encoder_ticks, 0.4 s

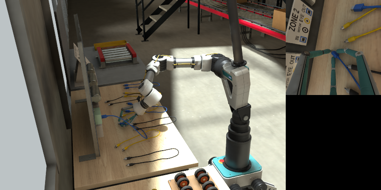R joints 105 20 -97 86 -134 91 98, 769 -90 21, 64 -37 -67, -58 33 -74, 25, tips 0 -19 200, 16 10 199, -16 9 199. Torso joints 210. Base. Camera 963 1562 986, -18 -88 -43, -97 23 -7
3239,2276,943,3031,528,3080,3159,25,0,-19,200,16,10,199,-16,9,199,210,0,0,2048

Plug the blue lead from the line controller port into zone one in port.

3231,2274,940,3027,522,3076,3163,11,0,-10,200,11,6,200,-9,5,199,210,0,0,2048
